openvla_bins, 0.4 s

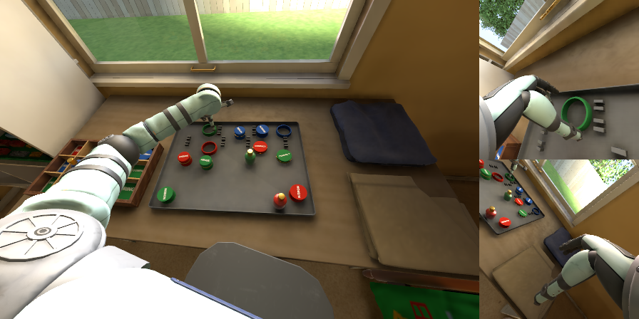R 425 93 156, 6 56 83, -7 -83 56, 81, tips 13 -10 103, 18 89 104, 3 90 105. L -138 -158 704, 5 55 83, 63 63 -46, 53, tips 12 5 105, 13 -83 105, 5 -37 62. Camera 548, -6 -55 -83

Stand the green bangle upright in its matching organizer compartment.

128 128 128 128 128 128 255 128 128 128 128 128 128 128 128 128 127 128 128 128 128 128 166 128 128 128 128 128 128 128 128 128
